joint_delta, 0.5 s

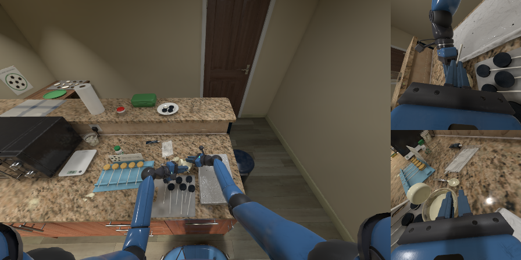R joints -9 26 48 68 -52 105, 649 38 974, 38 80 -46, 82 -52 -22, 15. L joints 2 0 98 58 -72 46, 528 49 1054, 40 -80 -45, -58 16 -80, 3. Torso joints 845. Base. Camera 113 -2 1775, 72 -1 -69, -2 -100 0

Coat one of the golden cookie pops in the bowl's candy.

L500500500500500500503 B500500500
